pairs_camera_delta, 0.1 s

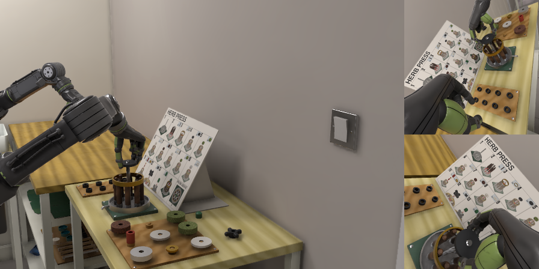R -236 88 1540, -2 97 25, 56 -20 81, 48, tips 15 15 124, 24 80 126, 6 77 126, -10 43 56, -22 42 51. L -440 -25 1734, 0 97 24, -95 -8 31, 12, tips 15 -28 124, 15 -66 126, 7 -43 74, -10 -40 66, -21 -39 60. Base. Camera 614, 0 -97 -24

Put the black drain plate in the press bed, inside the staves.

R: position x=-1 y=+20 z=+5 rotation rx=+0.0 ry=-0.1 rz=+0.0 grip=-15 thumb thumb_x=+0 thumb_y=+13 thumb_z=-1 index index_x=-1 index_y=-7 index_z=-1 middle middle_x=+0 middle_y=-7 middle_z=-2 ring ring_x=+0 ring_y=-1 ring_z=+0 little little_x=+0 little_y=+0 little_z=+0 | L: position x=+0 y=+0 z=+0 grip=-1 thumb thumb_x=+0 thumb_y=+0 thumb_z=+0 index index_x=+0 index_y=+0 index_z=+0 middle middle_x=+0 middle_y=+0 middle_z=+0 ring ring_x=+0 ring_y=+0 ring_z=+0 little little_x=+0 little_y=+0 little_z=+0 | base forward=+0 left=+0 turn_left=+0.0
